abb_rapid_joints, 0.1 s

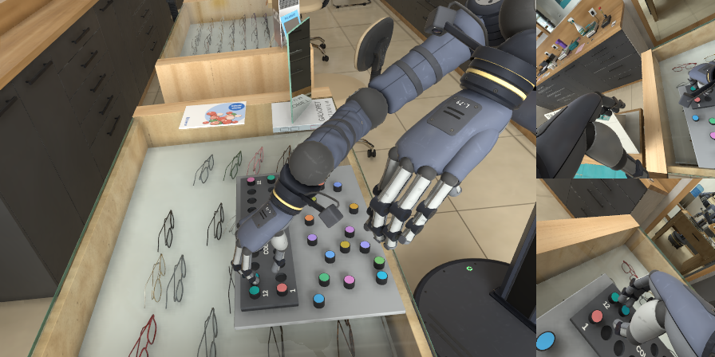R joints 59 12 -50 66 22 -75 44, 716 -98 858, 2 0 -100, 100 -9 2, 27, tips 15 26 124, 24 68 125, 6 68 126, -10 40 64, -22 40 57. L joints 93 30 -65 94 61 -97 56, 601 112 1115, 0 0 -100, -100 0 0, 96, tips 15 12 123, 21 -106 124, 4 -106 125, -13 -107 122, -28 -104 102. Torso joints 649. Base. Camera 886 356 1435, -32 -73 -61, -88 46 -9
T_ROB_R: MoveAbsJ [59.1,12.0,-49.7,65.9,22.1,-74.7,43.5], vmax, fine, tool0;
T_ROB_R: g_MoveTo 26.7;
T_ROB_R: Set_thumb [15.1,26.0,124.1];
T_ROB_R: Set_index [23.7,67.5,125.5];
T_ROB_R: Set_middle [6.0,67.8,125.5];
T_ROB_R: Set_ring [-9.8,40.3,63.9];
T_ROB_R: Set_little [-21.9,39.9,57.2];
T_ROB_L: MoveAbsJ [93.3,29.8,-65.5,94.0,61.5,-97.4,56.0], vmax, fine, tool0;
T_ROB_L: g_MoveTo 96.0;
T_ROB_L: Set_thumb [15.1,12.0,123.1];
T_ROB_L: Set_index [21.1,-105.7,124.2];
T_ROB_L: Set_middle [4.0,-106.2,125.3];
T_ROB_L: Set_ring [-12.5,-106.9,121.5];
T_ROB_L: Set_little [-28.1,-104.4,102.2];
Set_torso [648.7];
Set_base [0.0,0.0,0.0];

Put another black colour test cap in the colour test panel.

T_ROB_R: MoveAbsJ [57.5,10.9,-50.6,71.3,21.2,-78.4,45.3], vmax, fine, tool0;
T_ROB_R: g_MoveTo 26.9;
T_ROB_R: Set_thumb [15.2,25.6,124.2];
T_ROB_R: Set_index [23.6,67.4,125.5];
T_ROB_R: Set_middle [6.0,68.4,125.5];
T_ROB_R: Set_ring [-9.8,40.2,65.5];
T_ROB_R: Set_little [-21.8,39.9,58.4];
Set_base [0.1,0.0,0.0];
